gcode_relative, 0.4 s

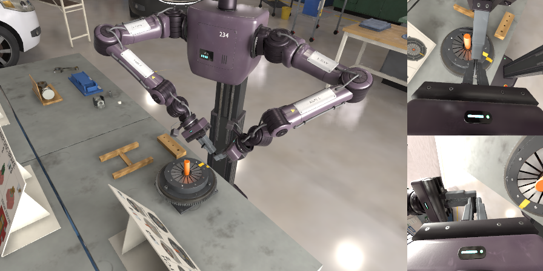R 358 118 239, 1 74 -67, -2 -67 -74, 6. L 358 149 221, 0 -67 -74, -100 0 0, 7. Base. Camera 1138 446 951, -72 -34 -61, -46 89 5

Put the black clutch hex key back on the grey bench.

T1 G91 G1 X-1.0 Y0.8 Z-0.7 A-0.2 B-0.1 C0.4 S0.3
T2 G91 G1 X0.0 Y0.0 Z0.0 A0.0 B0.0 C0.0 S0.0
